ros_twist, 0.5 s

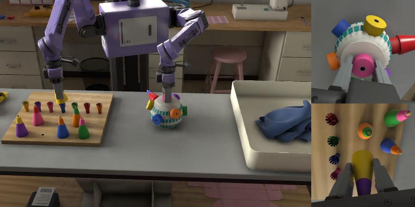R 499 -432 164, 8 3 -100, 99 -10 8, 39. L 600 -2 133, 0 0 -100, -98 19 0, 40. Base. Camera 1866 -440 940, -81 25 -53, 29 96 0

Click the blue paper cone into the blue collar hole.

right_twist: {linear: {x: -0.013, y: 0.225, z: -0.002}, angular: {x: 0.66, y: -0.28, z: 0.08}}
right_gripper: {position: 0.036}
left_twist: {linear: {x: 0.000, y: 0.000, z: 0.000}, angular: {x: 0.00, y: 0.00, z: 0.00}}
left_gripper: {position: 0.032}
cmd_vel: {linear: {x: 0.000, y: 0.000}, angular: {z: 0.000}}
